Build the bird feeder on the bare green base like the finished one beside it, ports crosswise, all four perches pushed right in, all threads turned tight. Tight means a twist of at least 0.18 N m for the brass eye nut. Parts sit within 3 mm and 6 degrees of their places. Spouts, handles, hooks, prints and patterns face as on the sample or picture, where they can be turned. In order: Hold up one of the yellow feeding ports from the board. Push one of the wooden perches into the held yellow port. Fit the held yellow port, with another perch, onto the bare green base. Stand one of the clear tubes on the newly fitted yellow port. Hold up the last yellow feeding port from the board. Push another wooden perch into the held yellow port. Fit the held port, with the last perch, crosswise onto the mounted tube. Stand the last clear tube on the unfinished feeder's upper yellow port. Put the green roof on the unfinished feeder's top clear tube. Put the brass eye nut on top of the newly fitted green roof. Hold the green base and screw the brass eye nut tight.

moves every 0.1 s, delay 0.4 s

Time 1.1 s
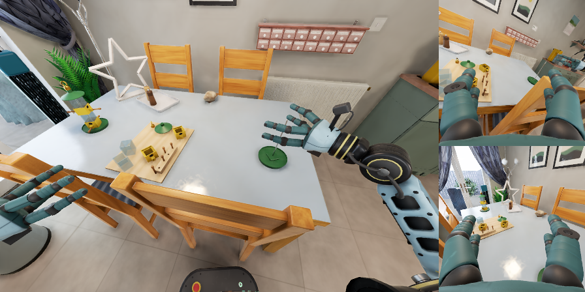C546 R544560333432507573573503568112t519434631i519566631m481566631r481434631e612596235 L413572293553507584580463453112t519566631i519434631m481434631r481566631e422605191 E497546

hold
R500497499 L500497499
R500491499e500491500 L500491499e500491500
R500482499e500482500 L500482500e500482500
R500473500e500474501 L500474500e499475500
R500467500e502470503 L500467499e497472501
R500468500e501471503 L500468499e498472501
R500470499e501472501 L500470499e499472500
R500473499e500473500 L500473500e500473500
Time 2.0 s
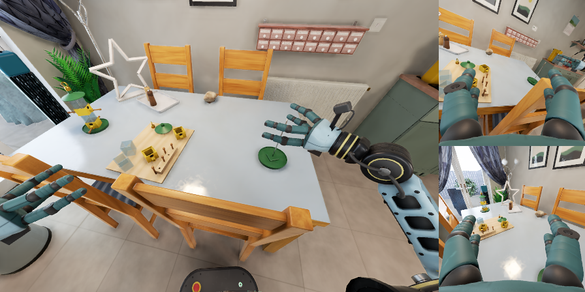C546 R544560333432507573573503568112t519434631i519566631m481566631r481434631e612594235 L413572293553507584580463453112t519566631i519434631m481434631r481566631e421603191 E497546

R500473499e500473500 L500473500e500473500
R500474499e499473499 L500474499e501473500
R500478499e498475496 L500479499e504473499
Re498483496 L500487499e504482499
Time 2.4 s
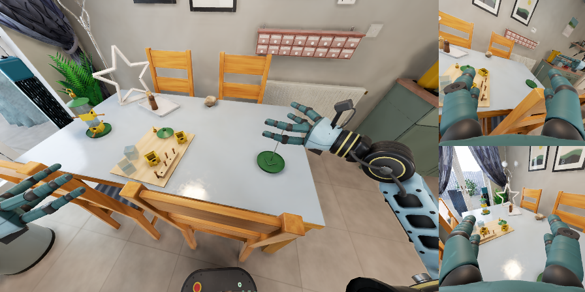C546 R544559333432507573573503568112t519434631i519566631m481566631r481434631e613595236 L413571293553507584580463453112t519566631i519434631m481434631r481566631e421604191 E497546

hold
hold
R500499500
hold
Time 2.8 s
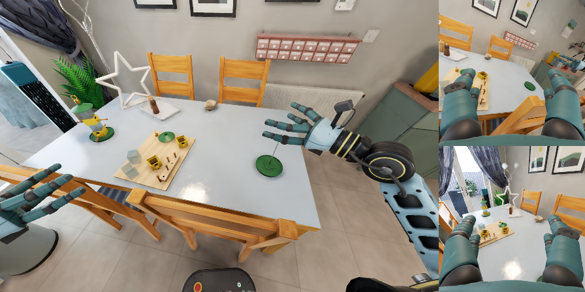C546 R544560333432507573573503568112t519434631i519566631m481566631r481434631e612595235 L413572293553507584580463453112t519566631i519434631m481434631r481566631e422604191 E497546

hold
hold
R499499499500500501500
R495497498498498504500
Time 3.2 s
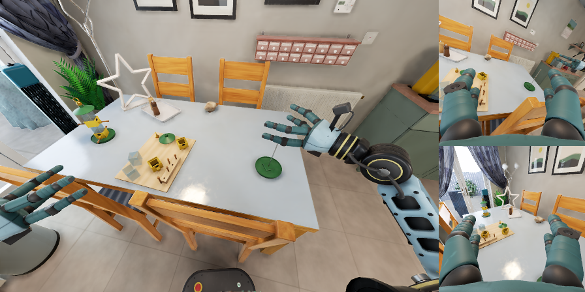C546 R544560333432507573573503568112t519434631i519566631m481566631r481434631e612595235 L413572293553507584580463453112t519566631i519434631m481434631r481566631e422605191 E497546

R489492496494496511500
R480486493489492520500e499501511
R472478489483487529500e499500515
R464472484475482538500e499500520
R460465480467477545500e498499525
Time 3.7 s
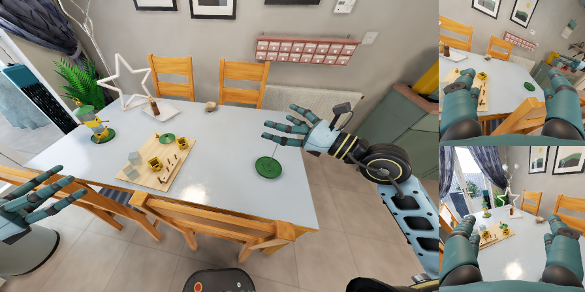C546 R543559333430506572572507569112t519434631i519566631m481566631r481434631e612596236 L413572293553507584580463453112t519566631i519434631m481434631r481566631e422605191 E497546

R457459476458472550500e497499530
R457454473449466553500e497497534
R458451471439460554500e496494538
R462450471429454553500e495491540
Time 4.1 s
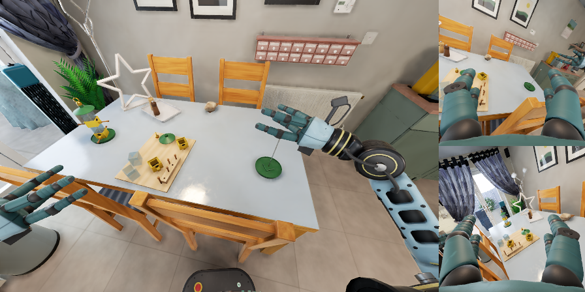C546 R530550327418490556542556571112t519434631i519566631m481566631r481434631e612596242 L413572293553507585580463453112t519566631i519434631m481434631r481566631e422605191 E497546

R465452474420449550500e495487541
R467456480412445546500e495483542
R468463487405443540500
R468472495400442534500
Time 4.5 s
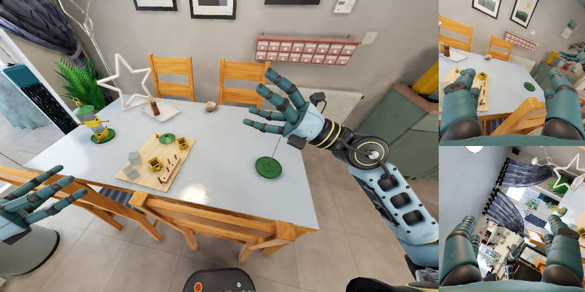C546 R518535319411470535479594529112t519434631i519566631m481566631r481434631e611593253 L413572293553507585580463453112t519566631i519434631m481434631r481566631e422605191 E497546

R468484502395443529500
R466496509392446524500
R465509514390450519500
R466521518390457515500
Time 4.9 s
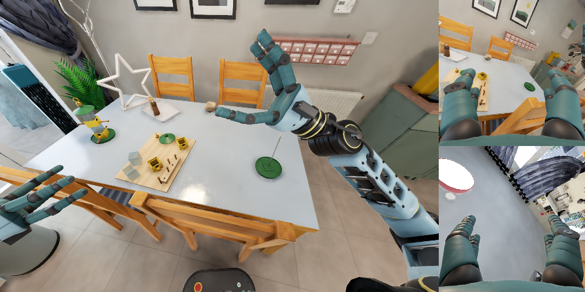C546 R507522314414453520457546422112t519434631i519566631m481566631r481434631e610587267 L413573293553507585580463453112t519566631i519434631m481434631r481566631e422605191 E497546

R468532519391464512500
R473541519394473509500e503460516
R478547517398481507500e503459513
R485550514404489505500e504458509
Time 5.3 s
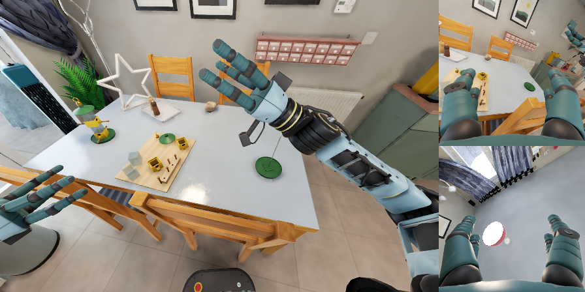C546 R496523318413458525512432428112t519434631i519566631m481566631r481434631e609577277 L413573293553507585580463453112t519566631i519434631m481434631r481566631e422605191 E497546

R492550511412496504500e502463506
R498547508421501503500e502467503
R502542505431504502500e503472501
R504536502442506501500e501476501
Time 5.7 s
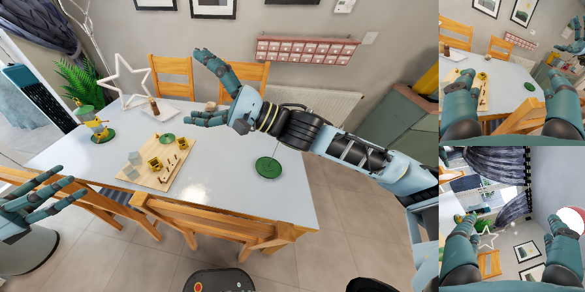C546 R488538324407486535528412538112t519434631i519566631m481566631r481434631e609565282 L413572293553507585580463453112t519566631i519434631m481434631r481566631e422605191 E497546

R505529501453507500500e500482501
R505522500465507500500e501486500
R504514499477505500500e500491501
R503507499488503500500e500494499
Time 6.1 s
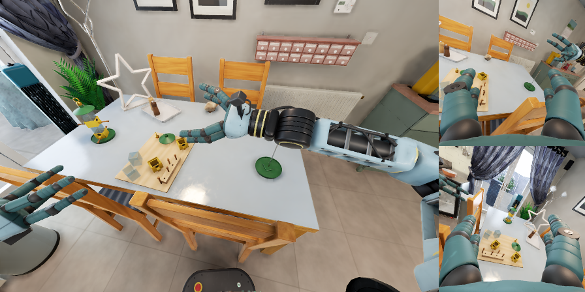C546 R487553327408513537531469590112t519434631i519566631m481566631r481434631e610556282 L413573293553507584580463453112t519566631i519434631m481434631r481566631e422605191 E497546

hold
hold
R500500498
hold
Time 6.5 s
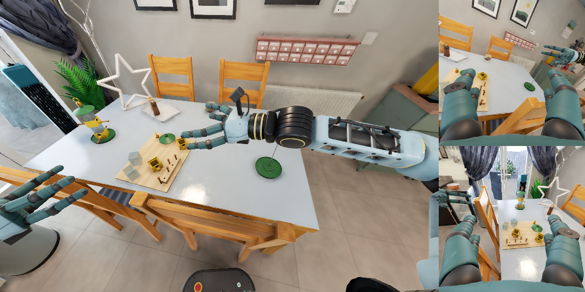C546 R489559327410525536537499593112t519434631i519566631m481566631r481434631e610552282 L413573293553507584580463453112t519566631i519434631m481434631r481566631e422605191 E497546

R500499498500500500500
B500502501
B502509505
B504520512
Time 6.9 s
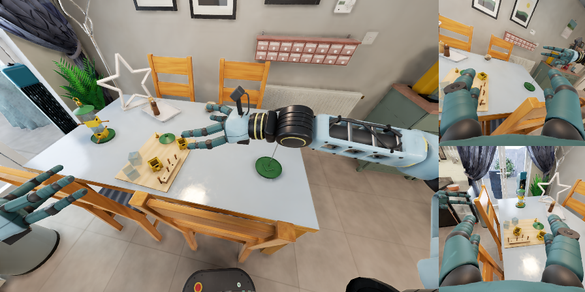C546 R489559327411526536538500593112t519434631i519566631m481566631r481434631e610552282 L413572293553507584580463453112t519566631i519434631m481434631r481566631e422605191 E497546

R496500500 B506532519
B508543526
B509551531
B510557534
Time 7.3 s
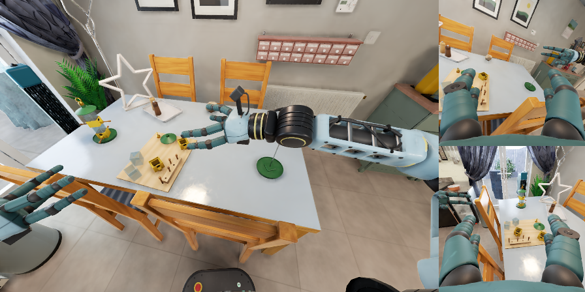C546 R488559327410525536538500593112t519434631i519566631m481566631r481434631e608552283 L413572293553507585580464453112t519566631i519434631m481434631r481566631e420605191 E497546

B511560536
B511561537
B510559536
B509555533
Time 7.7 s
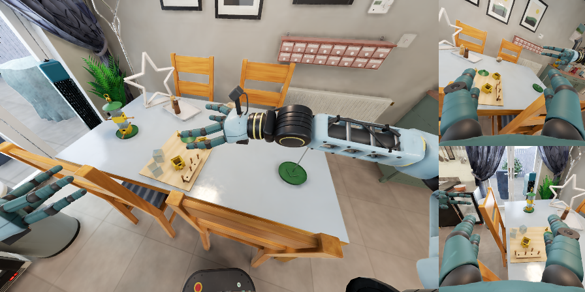C546 R488559327410526536538500593112t519434631i519566631m481566631r481434631e610552282 L413573293553507584580463453112t519566631i519434631m481434631r481566631e422605190 E497546

B508549529
B507541524
B506530518
B504518511
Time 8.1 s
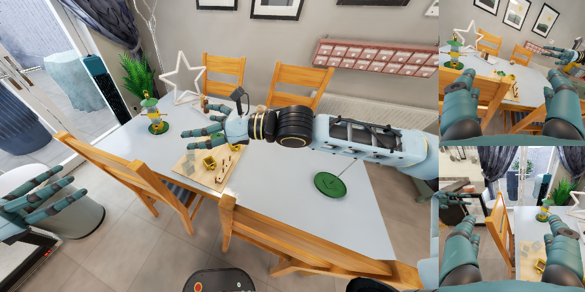C546 R489559327411526536538500593112t519434631i519566631m481566631r481434631e611552282 L413573293553507584580463453112t519566631i519434631m481434631r481566631e423604190 E497546

B502508506
B506507508
B515515517
B526526528
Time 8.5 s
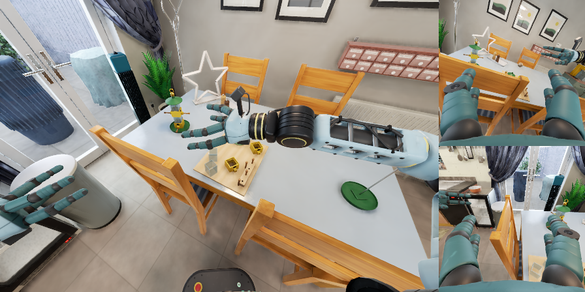C546 R490559327411526537538500593112t519434631i519566631m481566631r481434631e612552282 L414573293553507584580463453112t519566631i519434631m481434631r481566631e424604190 E497546

B534535537
B539541543
B540544546
B539543545
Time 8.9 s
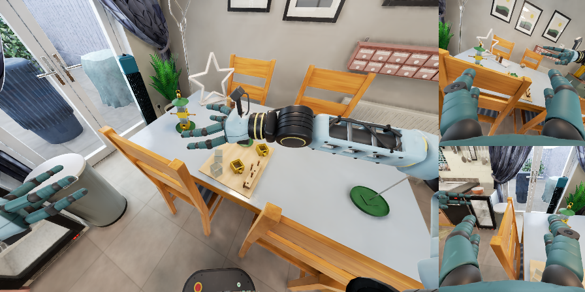C546 R488559328410525537538500593112t519434631i519566631m481566631r481434631e607552285 L412572293553507585580464453112t519566631i519434631m481434631r481566631e419605193 E497546

B536539541
B531533535
B523524526
B513513514
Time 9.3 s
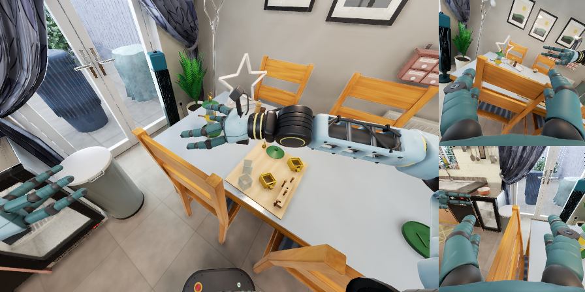C546 R489560327411526536538500593112t519434631i519566631m481566631r481434631e611551281 L413573293553507584580463453112t519566631i519434631m481434631r481566631e423604190 E497546

hold
hold
hold
hold
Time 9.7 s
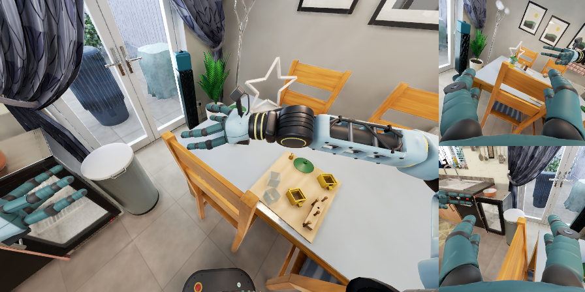C546 R489560326411526536538500593112t519434631i519566631m481566631r481434631e613551280 L414573292553507584580463453112t519566631i519434631m481434631r481566631e425604189 E497546

L496502503
hold
hold
hold
